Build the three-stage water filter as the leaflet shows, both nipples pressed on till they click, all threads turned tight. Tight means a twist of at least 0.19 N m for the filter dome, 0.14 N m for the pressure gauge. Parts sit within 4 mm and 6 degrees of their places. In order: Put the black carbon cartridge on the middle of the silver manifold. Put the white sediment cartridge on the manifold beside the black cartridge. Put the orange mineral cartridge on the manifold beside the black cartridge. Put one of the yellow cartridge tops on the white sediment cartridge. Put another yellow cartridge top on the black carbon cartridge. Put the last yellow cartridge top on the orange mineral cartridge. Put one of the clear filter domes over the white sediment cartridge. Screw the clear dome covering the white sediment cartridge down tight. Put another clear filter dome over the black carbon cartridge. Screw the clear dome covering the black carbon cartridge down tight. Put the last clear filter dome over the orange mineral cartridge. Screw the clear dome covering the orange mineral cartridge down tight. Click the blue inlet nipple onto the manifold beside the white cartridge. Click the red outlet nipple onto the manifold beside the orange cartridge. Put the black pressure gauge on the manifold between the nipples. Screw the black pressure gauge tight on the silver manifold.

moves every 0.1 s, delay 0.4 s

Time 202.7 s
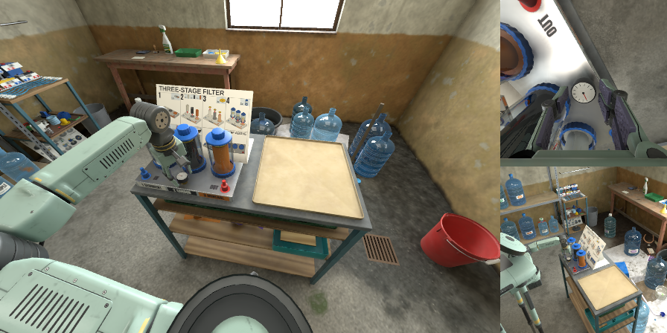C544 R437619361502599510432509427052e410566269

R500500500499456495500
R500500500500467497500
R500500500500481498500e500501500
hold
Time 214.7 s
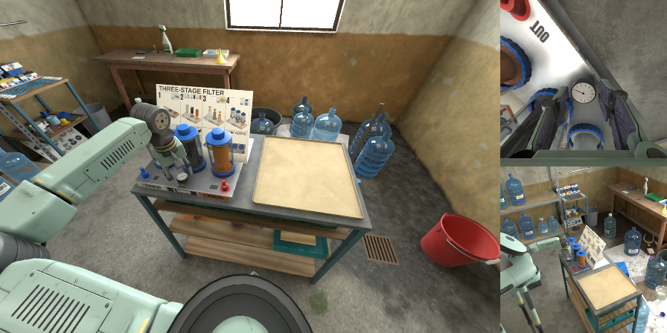C544 R437619361502599510423508436052e410567269

R500500500501549506494
R500500500501549506500
R500500500501541504500
R500500500500531504500
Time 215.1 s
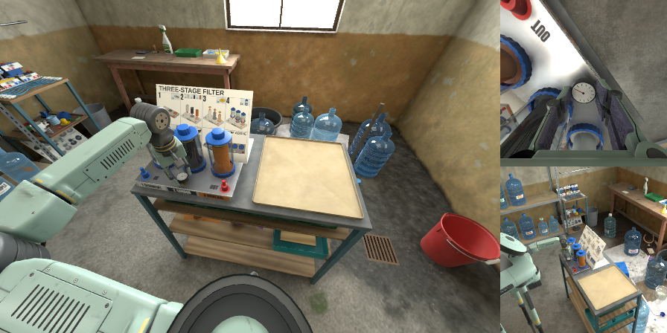C544 R437619361502599510424508435042e410567268

R500500501500518503500
hold
hold
R500500500500502500512
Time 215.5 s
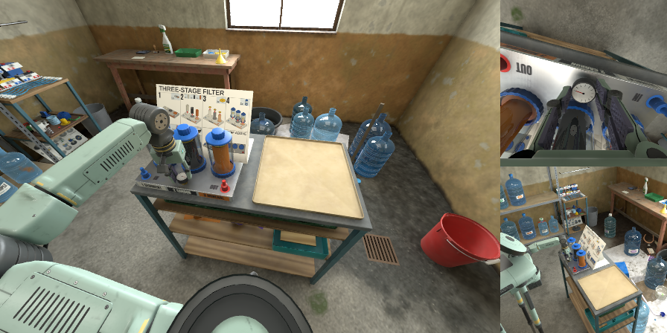C544 R437619361502599511400503499042e409569268

hold
hold
hold
R500499500501500500500
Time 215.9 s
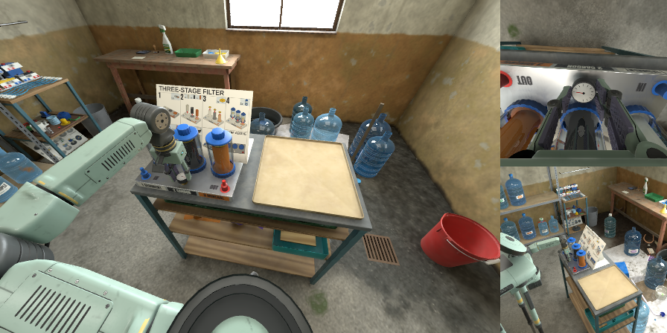C544 R437619361502599510401500514041e410569269

R500491499503497499500
R499482498507493498500
R498476493510490496500
R498474489512488495500
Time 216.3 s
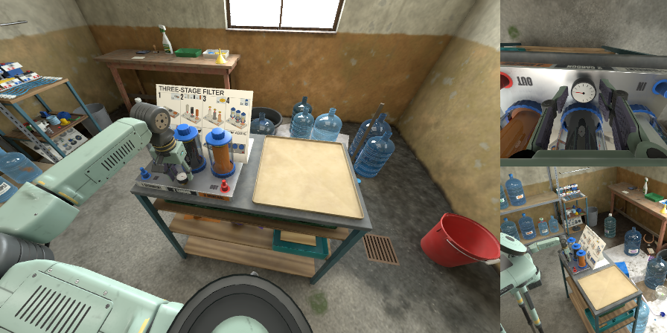C544 R437619361502599510401500515053e410569269

R497476485513488494500e494510460
R497479483514488493527
R496481481513488492500
R496481481513489492500
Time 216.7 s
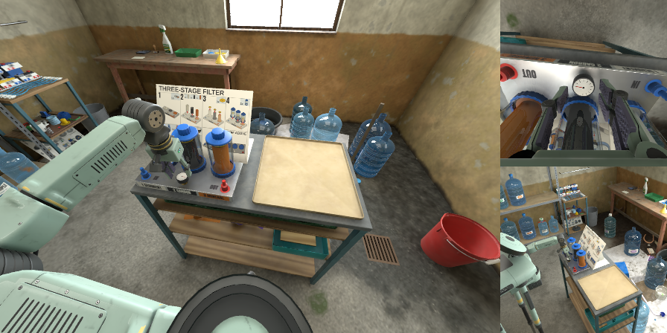C544 R437614360503599517400501509053e408568263

R496481481513489492500
R497483483512490492500
R497486486509492493500
R498491490506495494500
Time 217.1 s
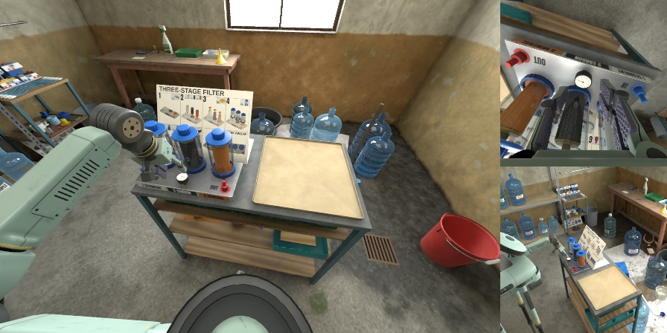C544 R436604353507592538401511491057e407573246

R499496496503498497500
hold
hold
R500500500500500500500
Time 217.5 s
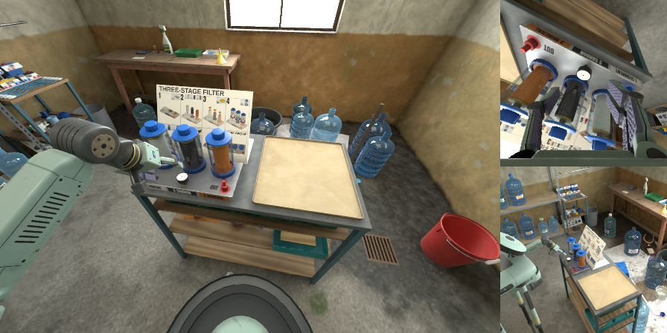C544 R435598347510584553404523481080e408580232

hold
hold
hold
hold
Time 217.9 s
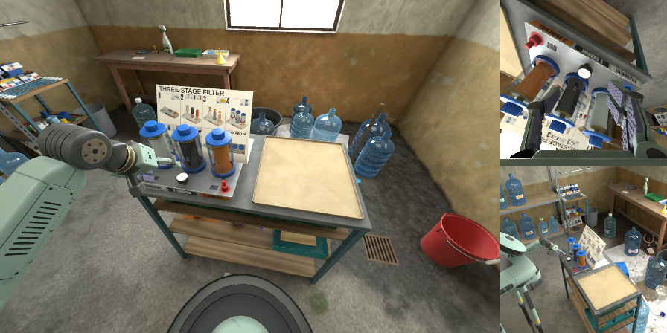C544 R434596345511582557406527479080e408581229

hold
hold
hold
hold
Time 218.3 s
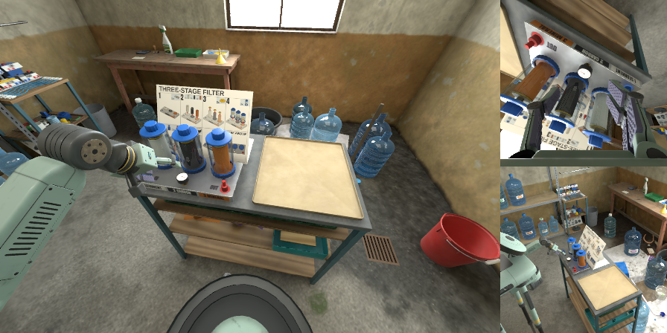C544 R434596345511582557406527479080e408581229

hold
hold
hold
hold
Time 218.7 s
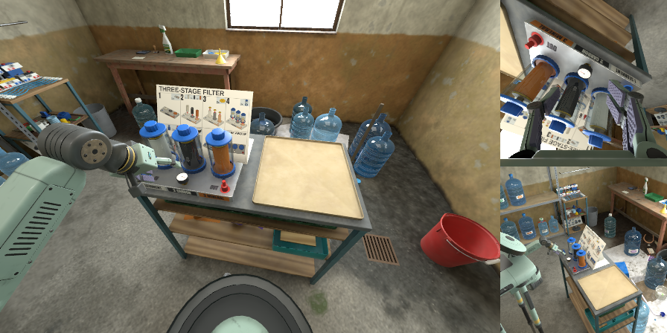C544 R434596345511582557406527479080e409581229

done
